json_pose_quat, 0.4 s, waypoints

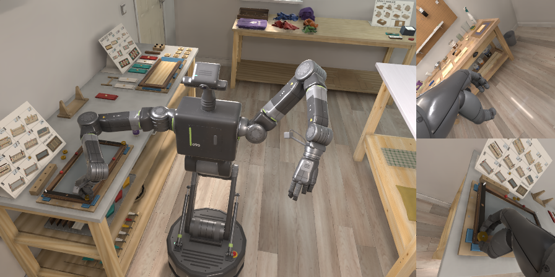R 351 -479 58, 0 0 -100, -33 -94 0, 18, tips 12 30 124, 24 62 125, 6 63 124, -10 43 56, -22 42 51. L 331 394 271, 0 0 -100, -95 30 0, 46, tips 15 -16 124, 24 -77 125, 6 -77 125, -10 -40 66, -22 -39 60. Base. Camera 1157 217 1119, -77 -15 -62, -19 98 1
{"right": {"position": [0.351, -0.479, 0.058], "rotation": [0.000, -0.985, 0.170, -0.002], "gripper": 0.018, "thumb": [0.012, 0.030, 0.124], "index": [0.024, 0.062, 0.125], "middle": [0.006, 0.063, 0.124], "ring": [-0.010, 0.043, 0.056], "little": [-0.022, 0.042, 0.051]}, "left": {"position": [0.331, 0.394, 0.271], "rotation": [0.002, 0.592, -0.806, 0.001], "gripper": 0.046, "thumb": [0.015, -0.016, 0.124], "index": [0.024, -0.077, 0.125], "middle": [0.006, -0.077, 0.125], "ring": [-0.010, -0.040, 0.066], "little": [-0.022, -0.039, 0.060]}, "base": [0.000, 0.000, 0.000]}

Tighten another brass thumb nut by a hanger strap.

{"right": {"position": [0.352, -0.479, 0.057], "rotation": [0.002, -0.994, 0.108, -0.001], "gripper": 0.022, "thumb": [0.012, 0.028, 0.124], "index": [0.024, 0.065, 0.125], "middle": [0.006, 0.066, 0.124], "ring": [-0.011, 0.042, 0.056], "little": [-0.021, 0.042, 0.052]}, "left": {"rotation": [0.004, 0.592, -0.806, 0.001], "gripper": 0.045, "index": [0.024, -0.076, 0.125], "middle": [0.006, -0.078, 0.125], "little": [-0.021, -0.039, 0.059]}}
